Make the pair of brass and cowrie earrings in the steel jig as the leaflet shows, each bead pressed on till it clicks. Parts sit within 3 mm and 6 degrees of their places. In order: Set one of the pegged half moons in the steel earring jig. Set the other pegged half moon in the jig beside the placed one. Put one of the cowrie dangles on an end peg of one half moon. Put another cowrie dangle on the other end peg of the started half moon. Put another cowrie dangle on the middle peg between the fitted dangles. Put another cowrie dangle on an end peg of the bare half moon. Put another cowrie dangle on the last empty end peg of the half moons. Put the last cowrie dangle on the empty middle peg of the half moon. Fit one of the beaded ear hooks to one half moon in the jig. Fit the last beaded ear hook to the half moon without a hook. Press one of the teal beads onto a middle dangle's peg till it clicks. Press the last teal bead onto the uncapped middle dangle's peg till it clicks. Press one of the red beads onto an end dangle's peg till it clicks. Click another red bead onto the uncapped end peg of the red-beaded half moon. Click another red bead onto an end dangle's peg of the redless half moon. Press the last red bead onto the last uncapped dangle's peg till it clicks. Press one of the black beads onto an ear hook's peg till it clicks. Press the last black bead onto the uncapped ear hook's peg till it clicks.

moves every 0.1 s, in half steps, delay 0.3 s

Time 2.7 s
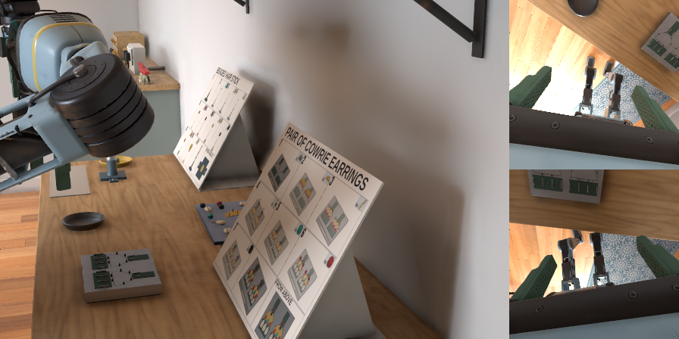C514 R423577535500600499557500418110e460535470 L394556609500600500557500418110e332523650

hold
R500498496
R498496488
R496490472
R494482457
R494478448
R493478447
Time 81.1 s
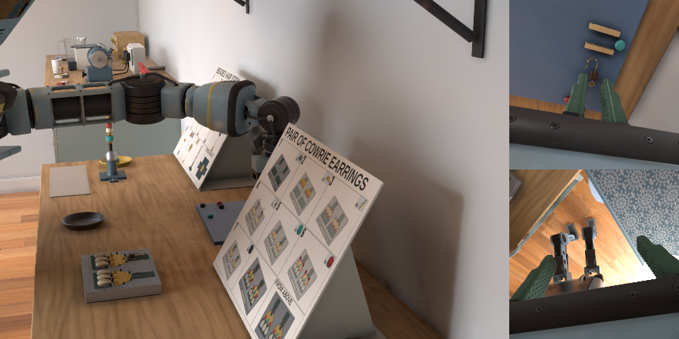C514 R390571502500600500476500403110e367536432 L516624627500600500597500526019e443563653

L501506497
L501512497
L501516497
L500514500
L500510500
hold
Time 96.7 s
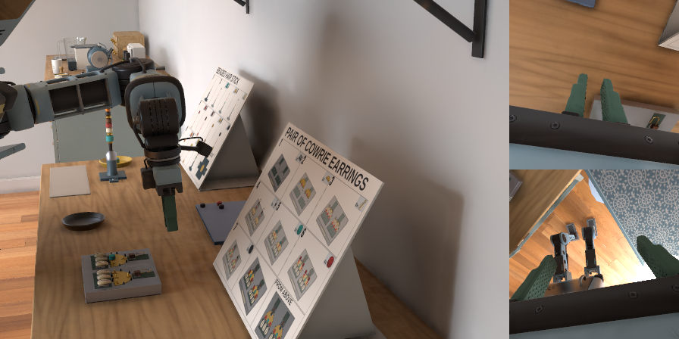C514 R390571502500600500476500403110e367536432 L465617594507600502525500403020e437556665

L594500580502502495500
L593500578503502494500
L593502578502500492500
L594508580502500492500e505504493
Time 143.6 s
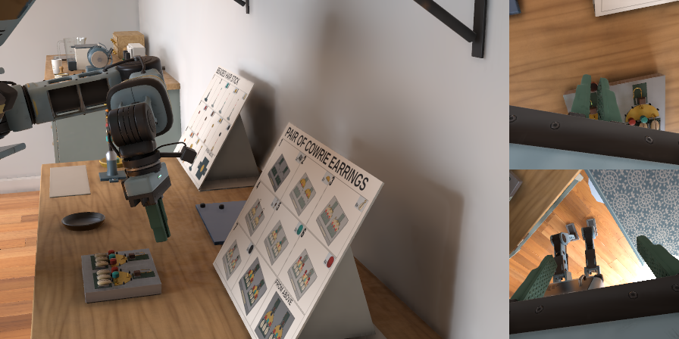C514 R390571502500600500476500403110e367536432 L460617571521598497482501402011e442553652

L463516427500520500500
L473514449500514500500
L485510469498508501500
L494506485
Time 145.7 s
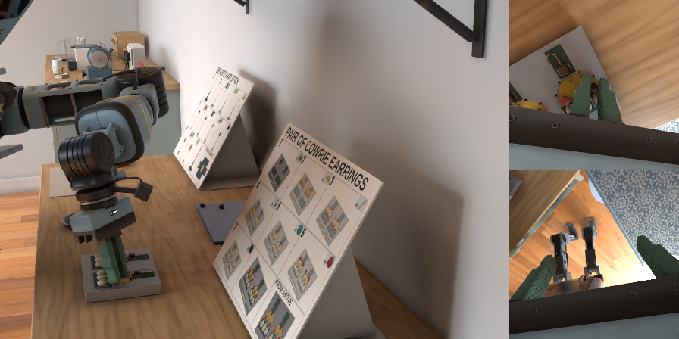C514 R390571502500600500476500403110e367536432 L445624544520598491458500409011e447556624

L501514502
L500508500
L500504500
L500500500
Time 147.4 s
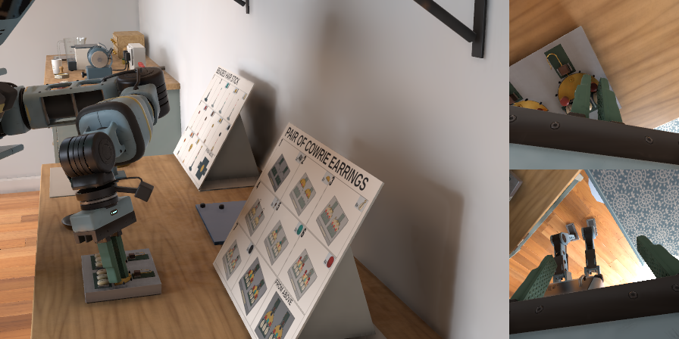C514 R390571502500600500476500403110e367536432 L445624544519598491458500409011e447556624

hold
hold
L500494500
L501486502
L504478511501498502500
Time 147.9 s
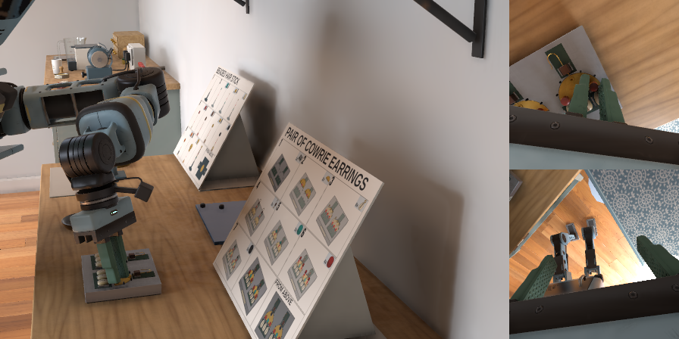C514 R390571502500600500476500403110e367536432 L445624544519598491458500409015e447556625

L509474527501496502505
L516478553501490502500
L526486577502486503500
L532492597503484505500e487492590
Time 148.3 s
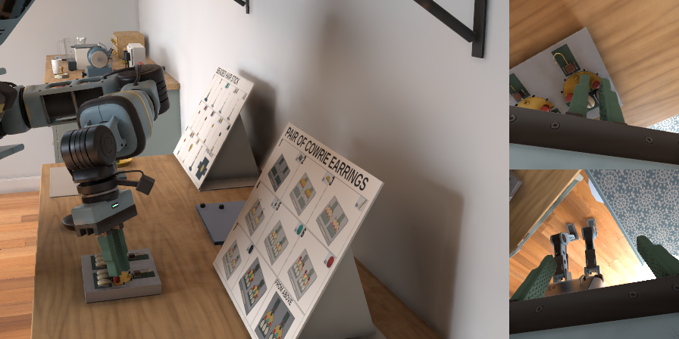C514 R390571502500600500476500403110e367536432 L446620546518598492459500409016e447555626

L536498608501482506500e478496600
L536500613501480506500e472506605
L536502613501482506500e467510599
L536500613503482505500e461508593
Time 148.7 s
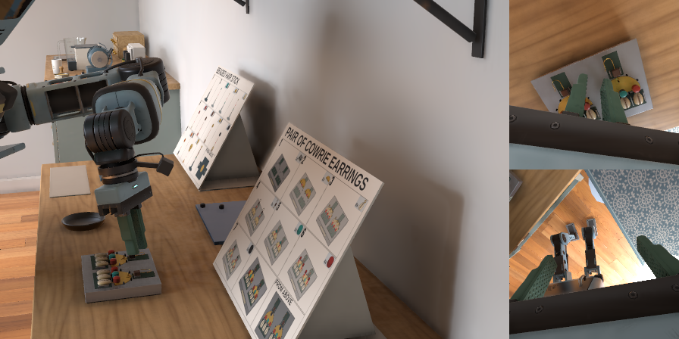C514 R390571502500600500476500403110e367536432 L452617564517598495469500405020e445553641

L537500614503480505500e455508587
L537500614501480506500e453510580
L538500612501480506500e452512573
L538500612501480506500e453512563
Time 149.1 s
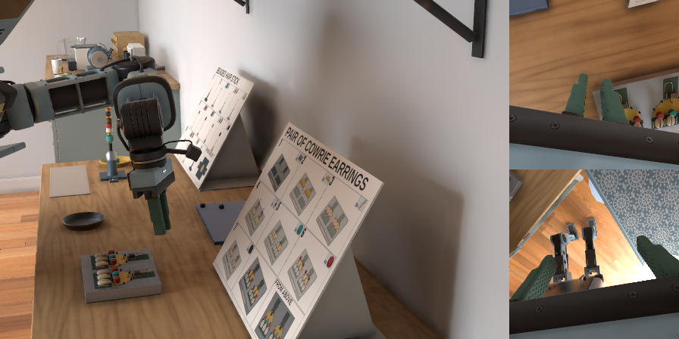C514 R390571502500600500476500403110e367536432 L460617589513599498483500401020e438555664

L539500613501480506500e454512556
L538500612501482506500e456510548
L536502613501482506500e461510541
L536510613501480506500e464510534
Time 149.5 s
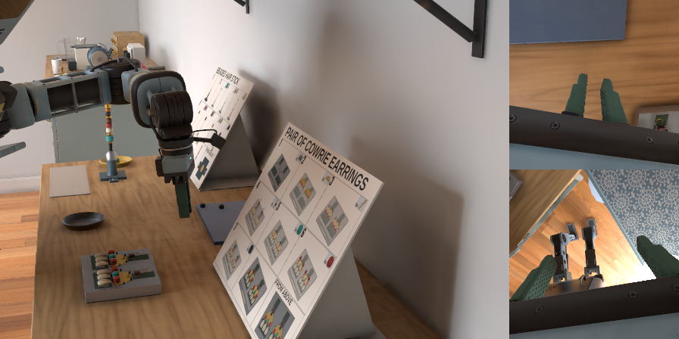C514 R390571502500600500476500403110e367536432 L469617615508600500498500400020e427557680

L537518610499480507500e473510525
L535522598500484504500e479510516
L528524581499486503500e489512509
L517520555501490502500e494506506
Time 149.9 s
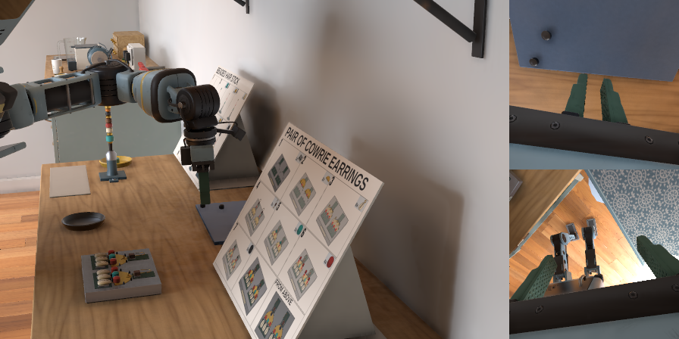C514 R390571502500600500476500403110e367536432 L477619640503600500513500401020e417560689

L512514533501494502500
L505508513
hold
hold
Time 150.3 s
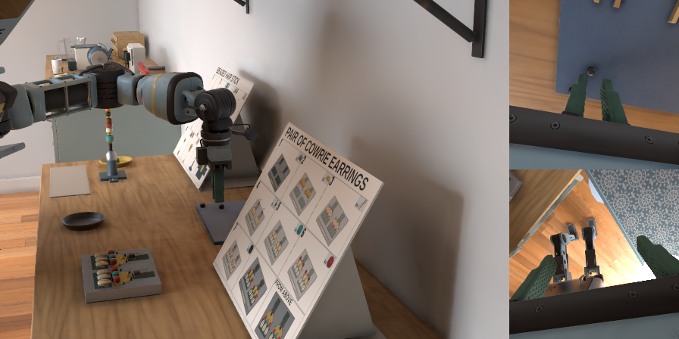C514 R390571502500600500476500403110e367535432 L483623655500600500522500402020e414562692

hold
L500506500
L501512502
L501514502
L502512499
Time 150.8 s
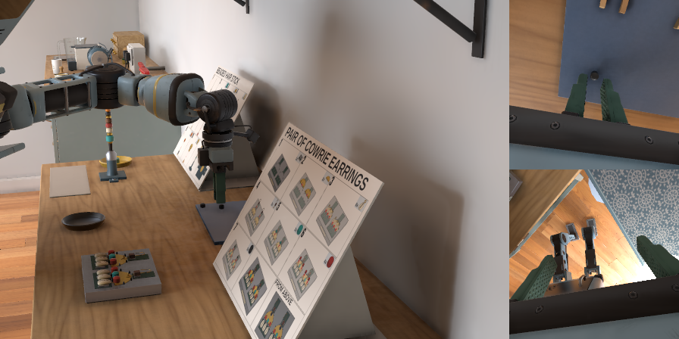C514 R390571502500600500476500403110e367536432 L483624656499600500523500403020e414562692

L501510497
hold
hold
L498500501500500500480
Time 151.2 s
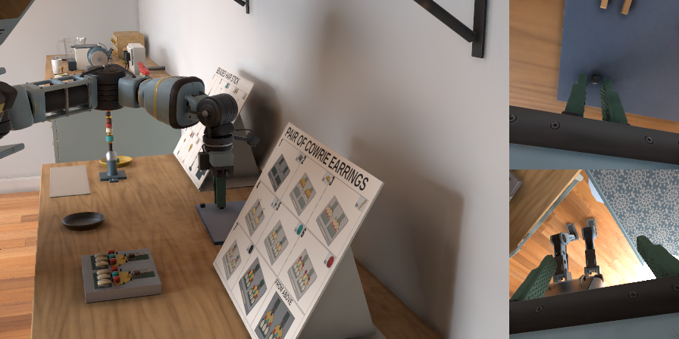C514 R390571502500600500476500403110e367536432 L483627656499600500523500403020e415563692

hold
L501500502
hold
hold
hold
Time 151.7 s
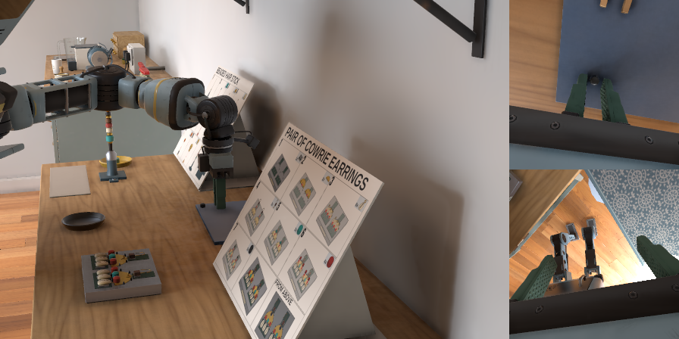C514 R390571502500600500476500403110e367536432 L483627656499600500523500403020e414563692

hold
hold
L500492500
L499482498
L493466488
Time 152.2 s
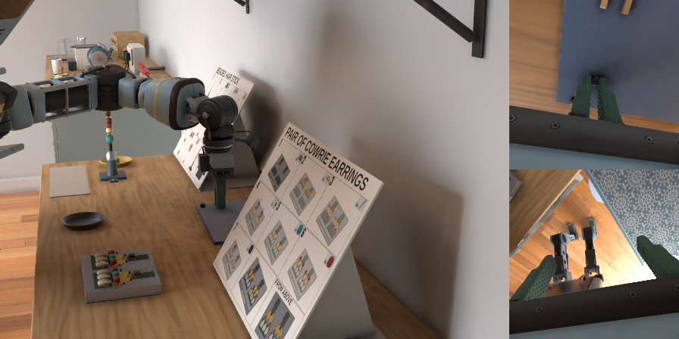C514 R390571502500600500476500403110e367536432 L483627656499600500523500403011e415563692

L487456473
L476460449
L464470424500498500500
L453482405
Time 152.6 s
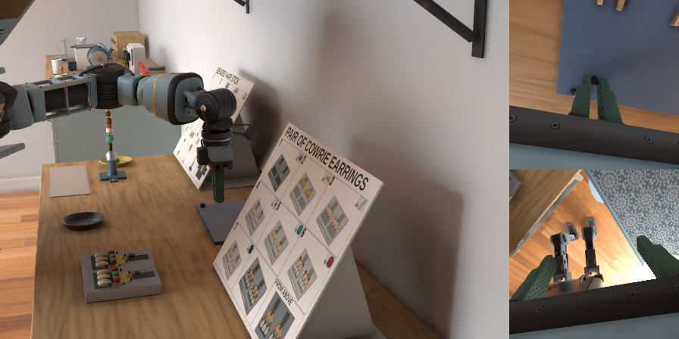C514 R390571502499600500476500403110e367536432 L482622655500600500523500403011e414562692

L447494394e526486481
L447500390e533486472
L447500390e539488464
L446502393498498501500e542490456
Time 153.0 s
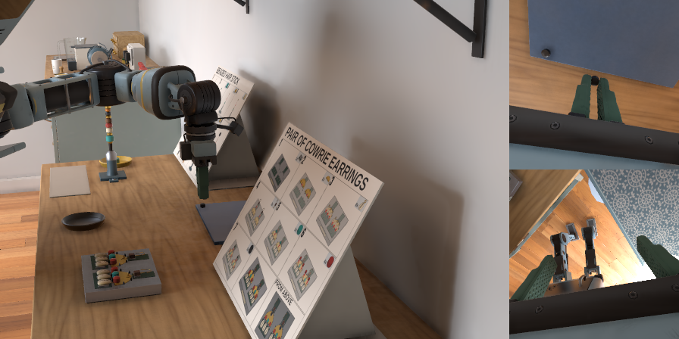C514 R390571502499600500476500403110e367536432 L473616637500600501524501403011e416560691

L447500390e545486449
L447500390e551484436
L447500390
L448504389
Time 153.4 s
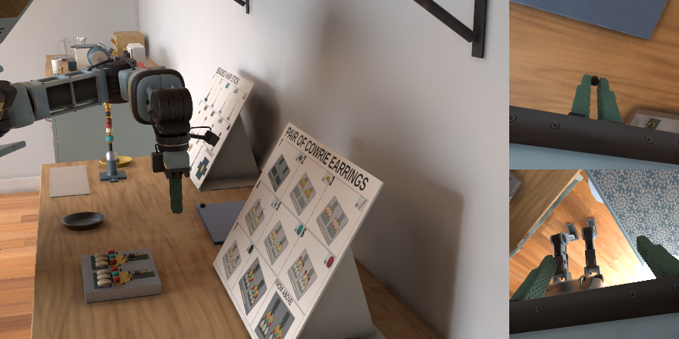C514 R390571502499600500476500403110e367535432 L461616613500600500524500403011e424557683

L449512393500498500500
L456516406e540494417
L463518422e530496428
L475514448
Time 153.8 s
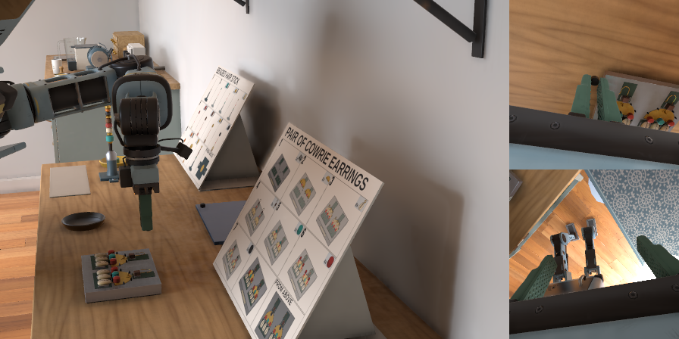C514 R390571502500600500476500403110e367536432 L449617588500600500525500403011e436554667

L485510469
L494504485
hold
hold
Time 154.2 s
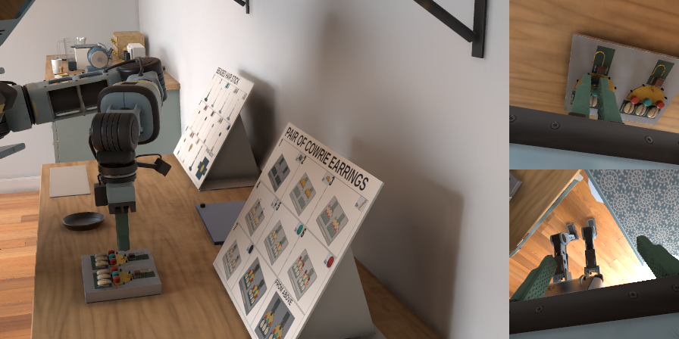C514 R390571502499600500476500403110e367536432 L442620573500600501525501403011e443554651

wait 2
L501504502498498501500
L501508502
L501508502500498500500
L502506499
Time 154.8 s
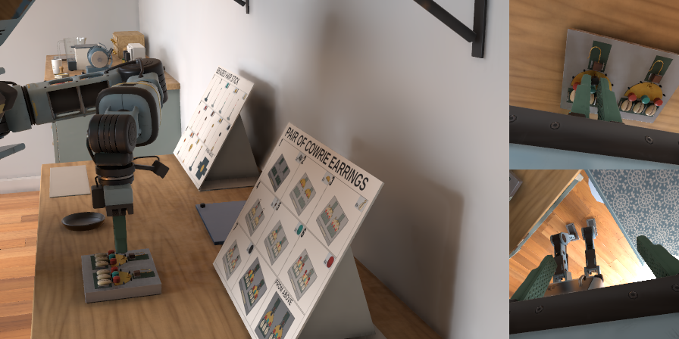C514 R390571502500600500476500403110e367536432 L442621572500600500525500403011e444554649

L500504500
L500506500
L500510500
L500514500
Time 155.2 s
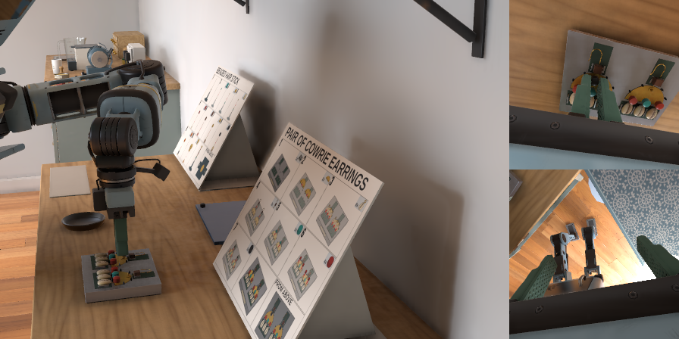C514 R390571502500600500476500403110e367536432 L442622572500600500527500404011e444555649

L500518500
L500522500
L500526500
L500528500
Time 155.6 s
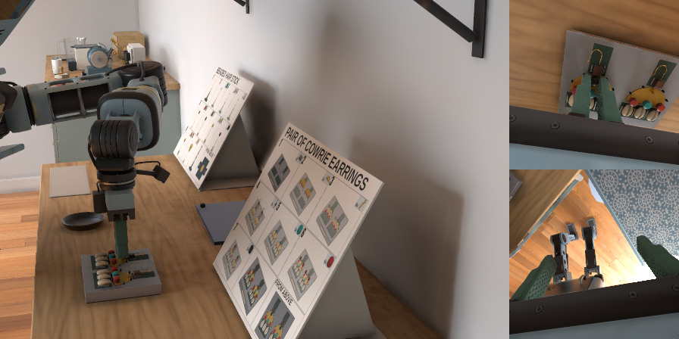C514 R390571502500600500476500403110e367536432 L442623572500600500527500404011e444556649

hold
L500524500
L500516500
L498508501
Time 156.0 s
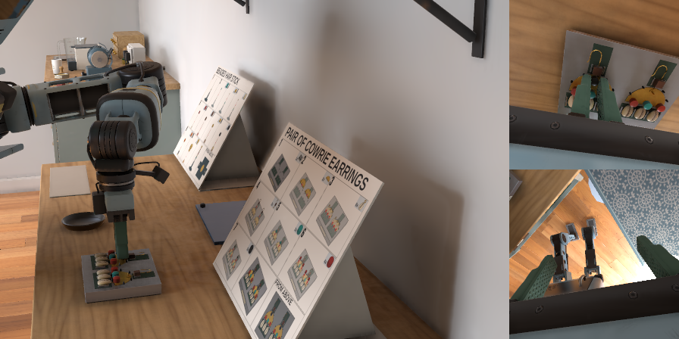C514 R390571502500600500476500403110e367536432 L442624572501600500527499404011e444556649

L500502500
L500500500
hold
hold
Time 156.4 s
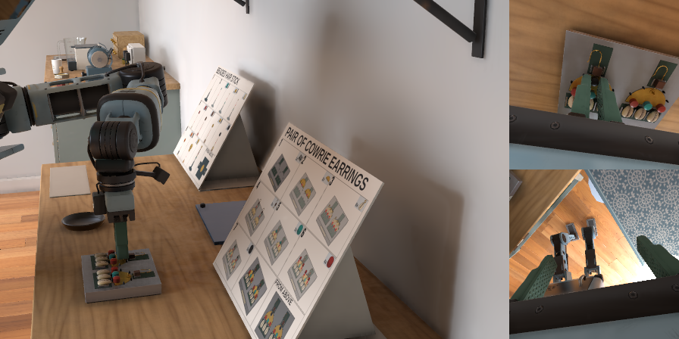C514 R390571502500600500475500403110e367536432 L442624572501600500527500404011e444556649

hold
L500500500
L500498500
hold
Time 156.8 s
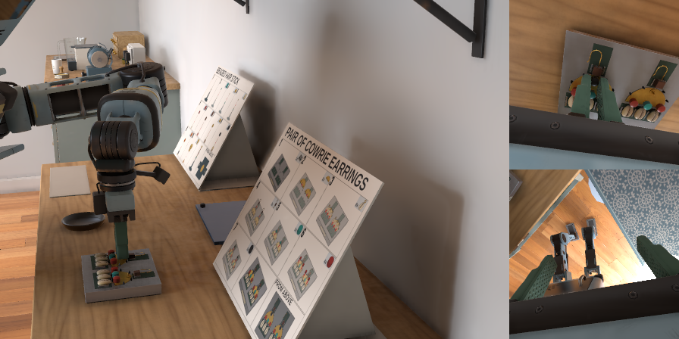C514 R390571502500600500475500403110e367536432 L442624572500600500527500404011e444557649

hold
hold
L500502500
L500502500500500500510
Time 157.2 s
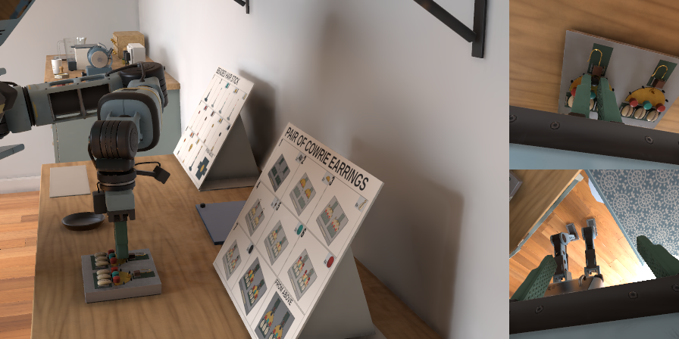C514 R390571502500600500476500403110e367536432 L442624572500600500527500404011e444556649

L500502500500500500505
hold
hold
hold
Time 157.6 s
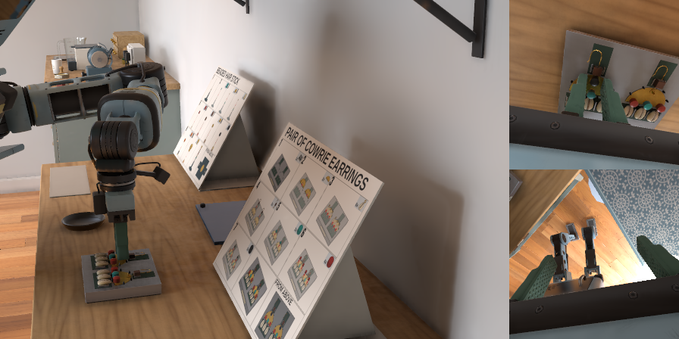C514 R390571502500600500476500403110e367536432 L442624572500600500527500404021e444557649

hold
L500494500
L499486503
L503478514
L509474527500500500504e490482527
L518478552500502500500e478484554
